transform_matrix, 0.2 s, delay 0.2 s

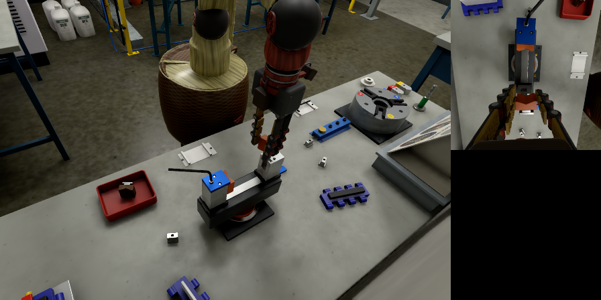R 500 -351 243, -1 1 -100, -97 24 1, 39. Camera 684 -769 692, -39 56 -73, 78 63 7
matrix: -0.243 -0.970 -0.010 0.500 -0.970 0.243 0.014 -0.351 -0.011 0.013 -1.000 0.243; gripper: 0.039

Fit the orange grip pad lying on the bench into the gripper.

matrix: -0.323 -0.946 -0.005 0.501 -0.946 0.323 0.005 -0.359 -0.003 0.006 -1.000 0.226; gripper: 0.030
